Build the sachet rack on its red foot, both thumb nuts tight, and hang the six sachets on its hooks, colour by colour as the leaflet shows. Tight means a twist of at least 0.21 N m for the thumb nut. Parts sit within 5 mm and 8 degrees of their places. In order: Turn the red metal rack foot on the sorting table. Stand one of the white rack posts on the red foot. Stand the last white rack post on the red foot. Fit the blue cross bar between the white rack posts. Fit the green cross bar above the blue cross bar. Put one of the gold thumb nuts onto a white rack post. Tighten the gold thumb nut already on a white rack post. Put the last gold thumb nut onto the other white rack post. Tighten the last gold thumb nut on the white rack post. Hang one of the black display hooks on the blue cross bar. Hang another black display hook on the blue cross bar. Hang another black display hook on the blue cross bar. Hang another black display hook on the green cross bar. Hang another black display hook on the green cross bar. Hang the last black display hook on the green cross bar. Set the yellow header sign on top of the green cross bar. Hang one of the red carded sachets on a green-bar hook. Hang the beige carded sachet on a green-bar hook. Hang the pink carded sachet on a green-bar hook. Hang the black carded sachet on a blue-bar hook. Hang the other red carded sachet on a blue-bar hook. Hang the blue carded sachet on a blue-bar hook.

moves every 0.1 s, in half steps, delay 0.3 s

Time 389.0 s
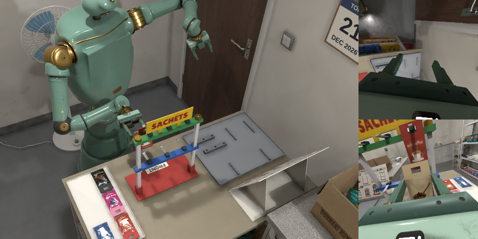C544 R474816548549497413413500451066e384821559 L549791671539591515585458531077e520744734

R546478484486498494500
R533490468
R522498467
R510500480
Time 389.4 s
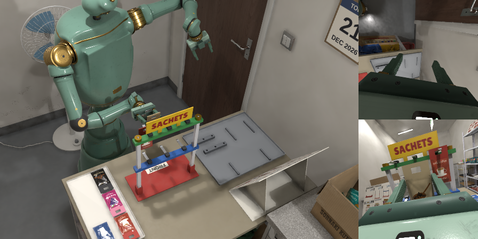C544 R489804556547470417413501450066e401819563 L549791671539591515585458531077e520744734

hold
hold
hold
hold
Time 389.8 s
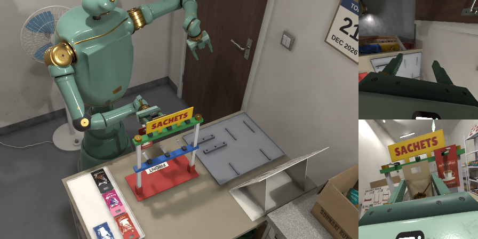C544 R494803551547467418414500450066e404816561 L549791671539591515585458531077e520744734

hold
hold
R498500501
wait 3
R500484496499502498500
R500470491
R501458484497502499500e508482480
R504456480497502499500e508480476
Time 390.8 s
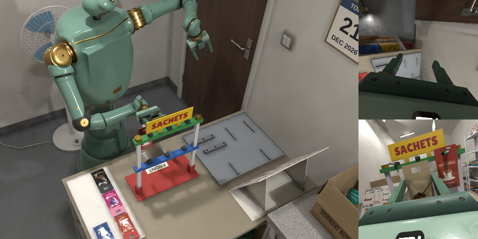C544 R494803551548468418414500450066e404816561 L549791671539591515585458531077e520744734

R508470476
R513486471
R515494471
R514496473
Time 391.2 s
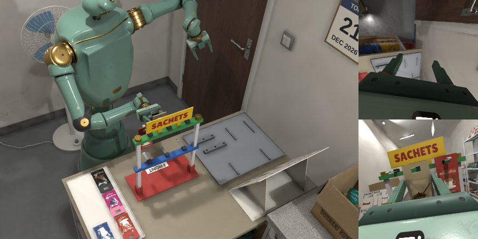C544 R495795548546466418413500451066e405813558 L549791671539591515585458531077e520744734

R514500473
R514500475
R513506480
R507508488
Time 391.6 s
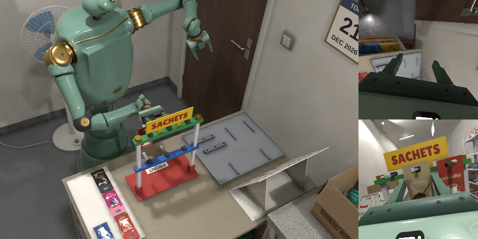C544 R498794542546466418413500451066e407811555 L549791671539591515585458531077e520744734

R502506495
hold
hold
hold
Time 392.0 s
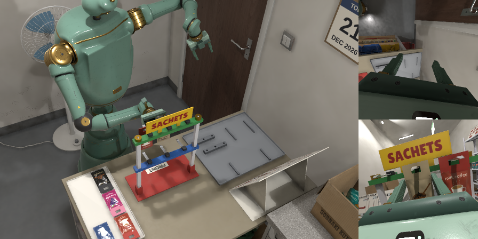C544 R501795537546466418413500451066e408810554 L549791671539591515585458531077e520744734

R500500500500500500509
hold
hold
hold
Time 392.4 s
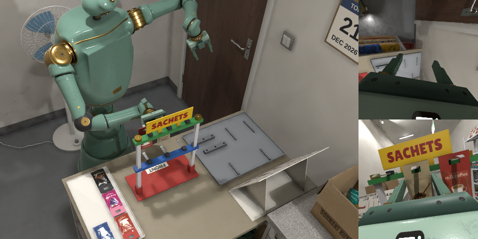C544 R501795537546466418413500451066e408810554 L549791671539591515585458531077e520744734

R495498507
R487500520
R479500535
R472500547
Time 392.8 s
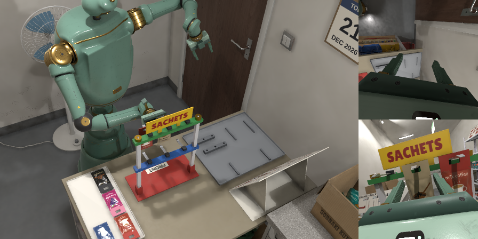C544 R501795537546466418413500451075e408810554 L549791671539591515585458531077e520744734

R454508543512500505500
R428522531528500515500e445528505
R408540507544500525500e422528500
R398556483553500530500
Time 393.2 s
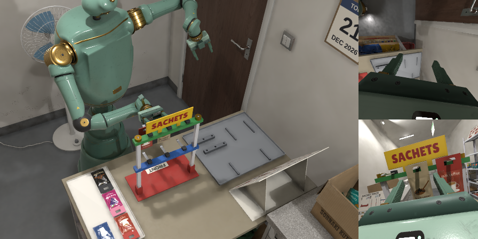C544 R496795545546467418413500451075e406812556 L549791671539591515586458531077e520744734

R402572464556500533500
R412584447556500533500
R424590437553500530500
R433592431550500529500
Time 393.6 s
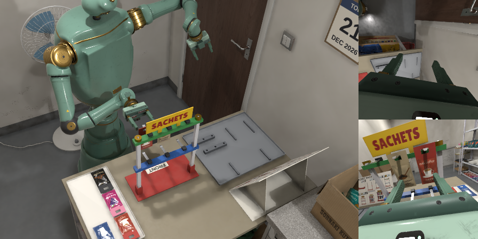C544 R477805545550504413413500450075e390818557 L549791671539591514586458531077e520744734

R438592428547500528500e426460458
R443592425546498526500e437450453
R449592423544500525500
R457592421542500526500
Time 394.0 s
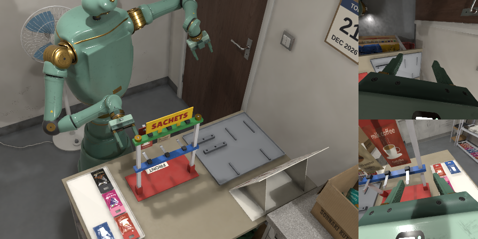C544 R463822533546541421413500450075e371817553 L549791671539591514586458531077e520744734

R464588417541500524500
R471588414539498521500
R478586415537498520500
R485584414534500519500
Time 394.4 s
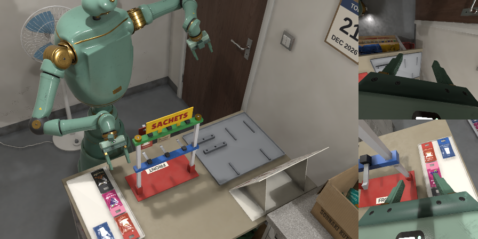C544 R451844514533575442414499449075e360807544 L549791671539591514585458531077e520744734

R491578427528500517500
R495572445520500513500
R498562465510498506500
R500550482504498503500
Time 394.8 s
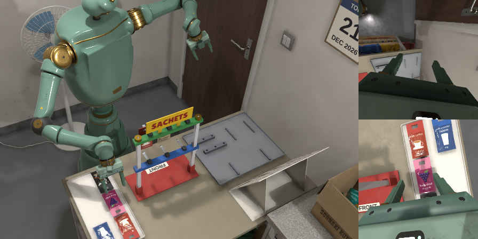C544 R447862496522591464414500449075e365802539 L549791671539591515585458531077e520744734

R502534495
R503516501
hold
hold
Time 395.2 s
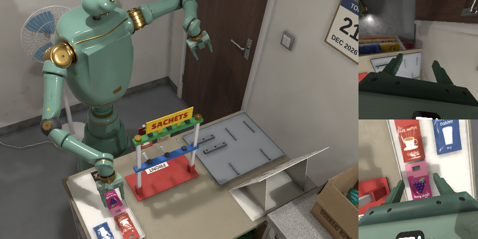C544 R447875490518594471414501449075e375804539 L549791671539591515585458531077e520744734

hold
hold
R500510500500502500500
R502518499
R503522501497502499500
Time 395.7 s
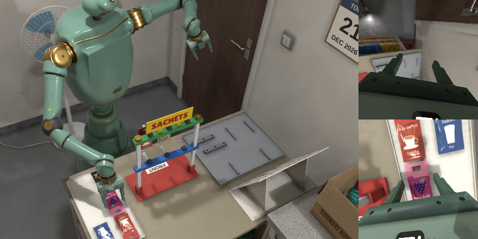C544 R447876490518594471414500449075e376804540 L549791671539591515585458531077e520744734

R502520499497502499500
R502518499
R501516497
hold
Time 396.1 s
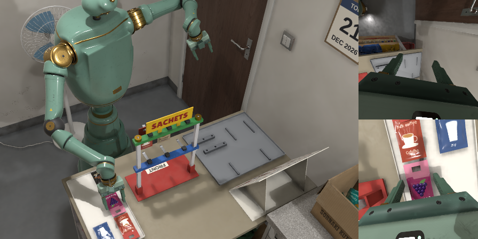C544 R448879490517594470413500450075e378805541 L549791671539591515585458531077e520744734

hold
hold
R500500500500500500497
hold
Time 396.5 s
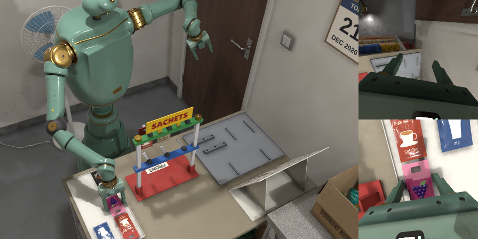C544 R448882489517594470413500450075e379806542 L549791671539591515585458531077e520744734

R500500500500500500497
hold
R498498501500500500497
hold
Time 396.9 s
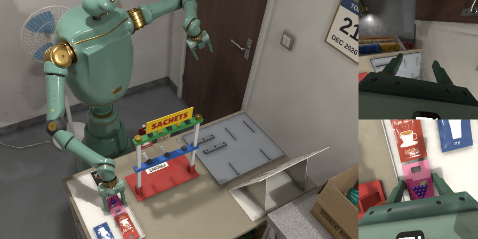C544 R448882489517594470413500450069e380806542 L549791671539591515585458531077e520744734

R500498500500500500497
R500500500
R500498500
R500486500
R500474500
R498462501
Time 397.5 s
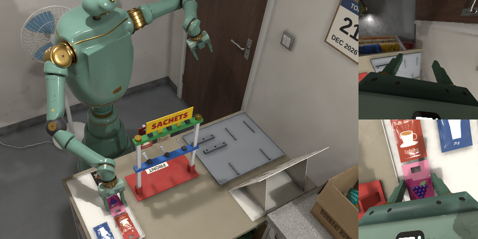C544 R448882489517594470413500450066e379806542 L549791671539591515585458531077e520744734

R498454501
R500454500
R500460500
R500476500
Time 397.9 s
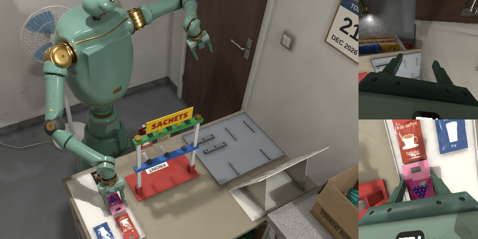C544 R448878489517594470413500450066e377805541 L549791671539591515585458531077e520744734

hold
hold
hold
R499494516499500503500
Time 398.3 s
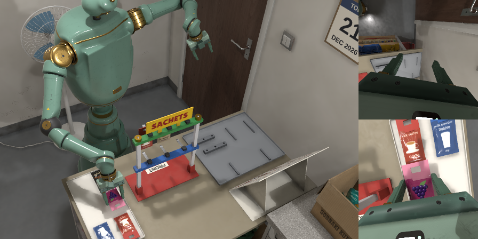C544 R448870489518594470413500450066e375803539 L549791671539591515585458531077e520744734

R497488535495500504500
R492482562492500506500
R490476583489500510500e472516516
R491470600487502511500
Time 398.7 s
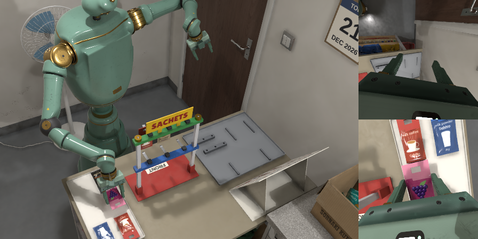C544 R448869491516594469413499450066e375803539 L549791671539591515585458531077e520744734

R491468609486502512500
R494464614484502512500
R500460614480500510500
R510456611476500505500
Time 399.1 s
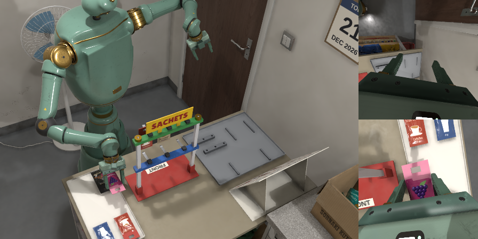C544 R446864509510591461413489451066e369805541 L549791671539591515585458531077e520744734

R520452608472500502500
R530448601468500498500
R539444597464500495500
R549438594460500491500e565560606
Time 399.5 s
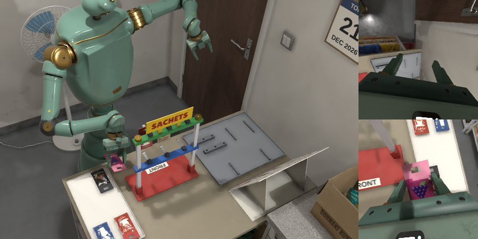C544 R447855533506585447414477454066e370812547 L549791671539591515585458531077e520744734

R555434589458498487500e564550611
R563432583454496484500e563534601
R570430579453496481500e565518582
R579426570450492475500e567502559
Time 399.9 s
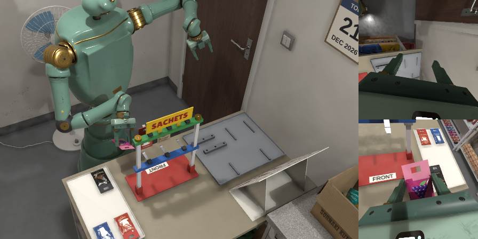C544 R454844550510570429414471459066e382824565 L549791671539591515585458531077e520744734

R588422561450490471500e566492539
R598422545449486465500e573478509
R608422529448482458500
R612428505453478454500
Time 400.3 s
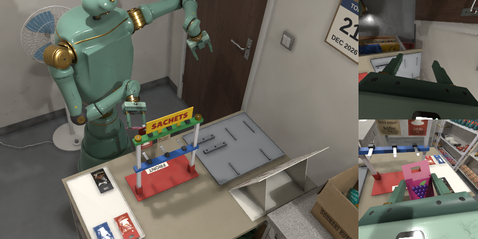C544 R470827568523536410410471466066e395829583 L549791671539591515585458531077e520744734

R612434487457474454500
R600444477464476458500
R586454476470480466500
R566470467480484477500
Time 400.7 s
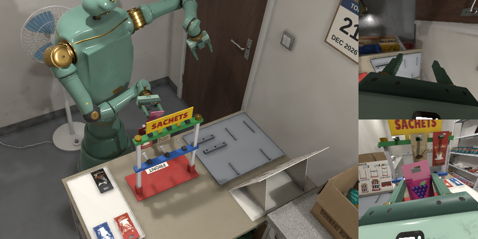C544 R492812573538495408408488462066e411822581 L549791671539591515585458531077e520744734

R549482460489490487500
R535492458496494495500
R524496464
R512500479
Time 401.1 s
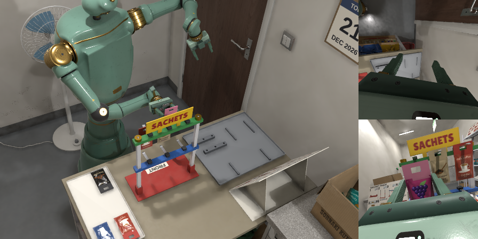C544 R509804567545469416412500453066e423812574 L549791671539591515585458531077e520744734

R503498492500500500500
hold
hold
R503486496
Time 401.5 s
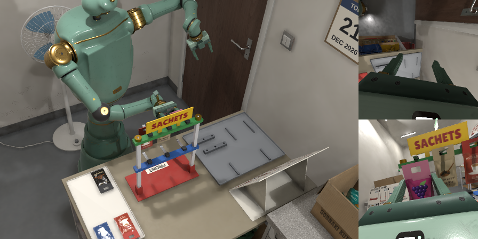C544 R513803561546467417413500451066e425808571 L549791671539591515585458531077e520744734

R505468491
R505456487
R505454484e508476476
R509466478
R514482473
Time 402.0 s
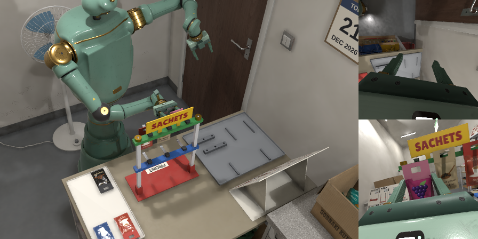C544 R514800560546467417413500451066e425807569 L549791671539591515585458531077e520744734

R515494472
R515498472
R515500472
R514500473
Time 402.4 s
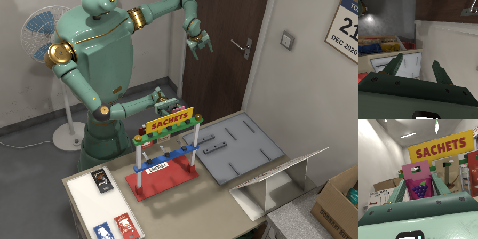C544 R516793556546467417413500451066e427803565 L549791671539591515585458531077e520744734

R510504480
R506508486
R504506494501500502500
hold
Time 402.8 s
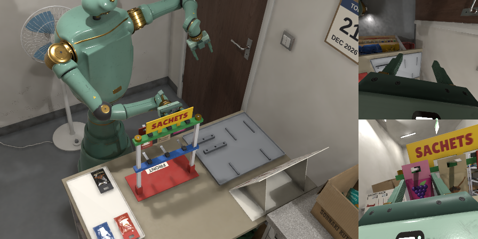C544 R519793550546467417412500452066e428800564 L549791671539591515585458531077e520744734

R498500501
hold
R497500499500500500509
hold
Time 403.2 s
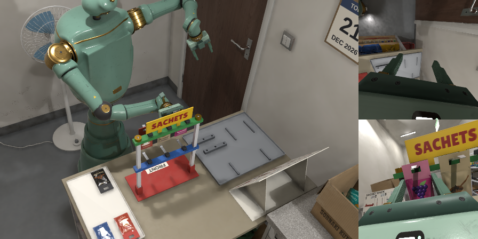C544 R520794548546468417413500452066e429800564 L549791671539591515585458531077e520744734

R500498500
hold
R499498503
R493500512
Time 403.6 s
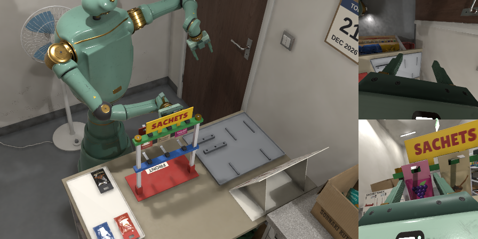C544 R520794548546468417413500452075e429800564 L549791671539591515585458531077e520744734

R486500525
R478500537
R469502542503500501500
R452520526515500508500
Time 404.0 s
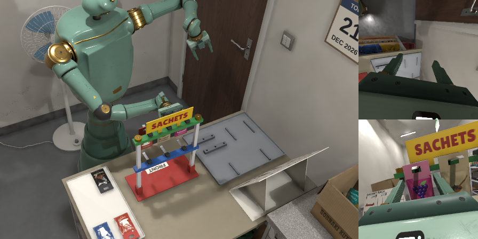C544 R519794550546468417413500451075e429800564 L549791671539591515585458531077e520744734

R433544500528500515500e445536478
R421566474540500523500e426536467
R414576460546500526500e414536466
R411580455550500529500e409534469
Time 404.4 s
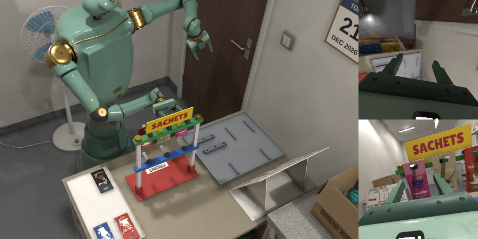C544 R512798556548476415413500451075e424805565 L549791671539591514586458531077e520744734

R409582456550500529500e409528473
R407582456552502528500e407520474
R408582458552502528500
R409582460551500531500
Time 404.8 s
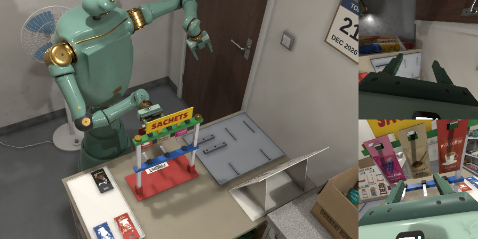C544 R496811549549509414413499450075e407813558 L549791671539591514586458531077e520744734

R407580461551500531500
R406580464551500531500
R407578465550500529500
R407576465550500529500
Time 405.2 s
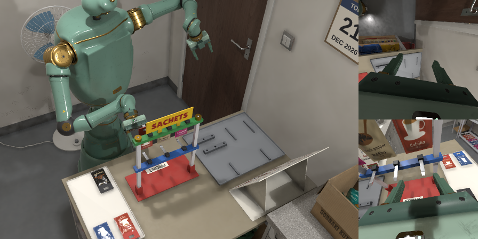C544 R475831539542554427413499450075e388815552 L549791671539591514586458531077e520744734

R405576464553500530500
R405576466553500530500
R406572468551500531500
R410568471547498528500
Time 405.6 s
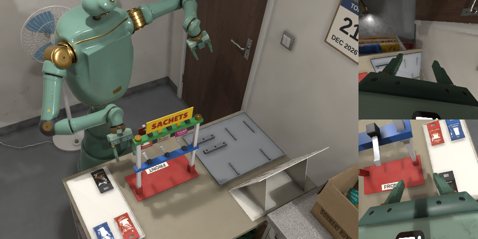C544 R455848531527584453414499450075e371811546 L549791671539591514586458531077e520744734

R420562473544500525500
R438562479534500519500
R460558486521500512500
R479550494510500506500
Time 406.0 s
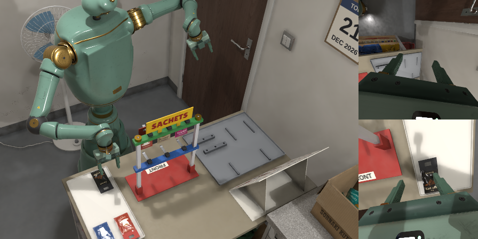C544 R436863525508599486414499449075e360802541 L549791671539591514586458531077e520744734

R493538499504500503500
R498522501
hold
R500500500
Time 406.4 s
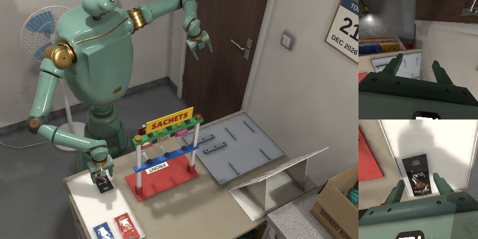C544 R429875522500600500414500449075e360803541 L549791671539591515585458531077e520744734

hold
R500500500
R502508499500502500500
R502516499
R503520501500502500500
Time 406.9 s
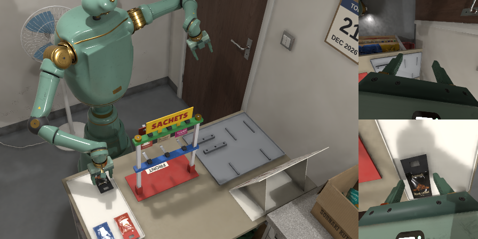C544 R429877522500600500414500449075e360804542 L549791671539591515585458531077e520744734

R500520500
R500518500
R500516500
hold
